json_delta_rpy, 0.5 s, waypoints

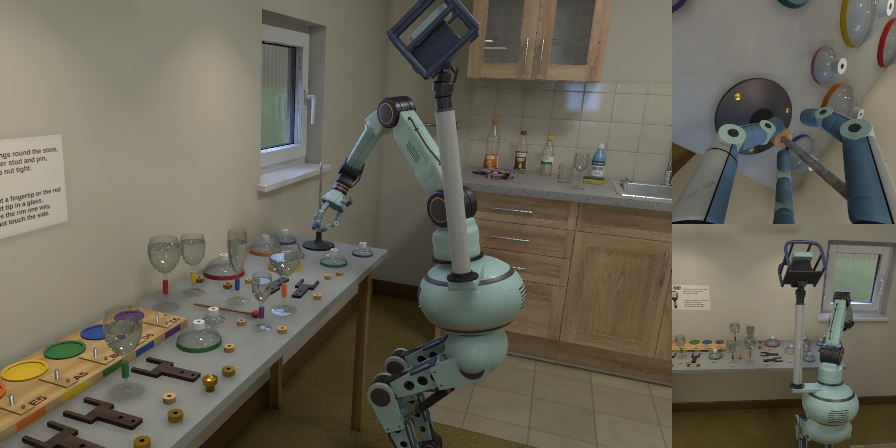R 459 -125 77, 23 51 -83, 85 31 43, 37, tips 0 -9 146, 25 14 147, -36 21 147. Base. Camera -323 1780 611, 34 -91 -24, -93 -36 4

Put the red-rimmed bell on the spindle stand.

{"arm": {"position": {"x": -37.1, "y": -17.6, "z": 31.0}, "rotation": {"roll": 0.0, "pitch": 0.0, "yaw": -2.4}, "thumb": {"thumb_x": 0.0, "thumb_y": 1.0, "thumb_z": 1.0}, "index": {"index_x": 0.2, "index_y": 0.0, "index_z": 0.4}, "middle": {"middle_x": 0.3, "middle_y": -0.3, "middle_z": 0.0}}, "base": {"forward": -0.2, "left": 0.2, "turn_left": 0.0}}
